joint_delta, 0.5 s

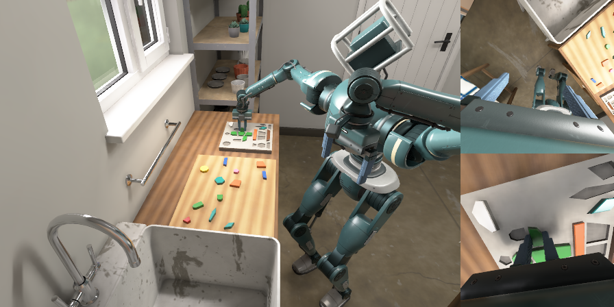R joints 90 110 -120 85 -88 61 100, 186 -656 40, -1 0 -100, -82 57 1, 22. L joints 149 48 -118 101 -50 101 -132, 381 239 451, 0 0 -100, 0 -100 0, 110. Torso joints 400. Base. Camera 867 614 887, -35 -74 -58, -90 44 -3

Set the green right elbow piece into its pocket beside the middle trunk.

R500499498499502498499521
